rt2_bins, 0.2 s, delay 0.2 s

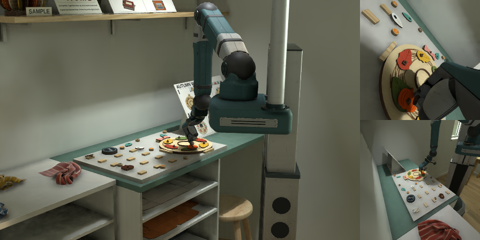R 253 -390 56, -19 -10 -98, 67 -74 -6, 0, tips 23 46 83, 15 58 127, 6 44 75. Base. Camera 65 1711 676, 11 -97 -24, -99 -12 0

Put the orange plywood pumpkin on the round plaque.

0 151 102 130 130 122 122 255 128 128 128 129 126 127 128 128 128 128 128 128
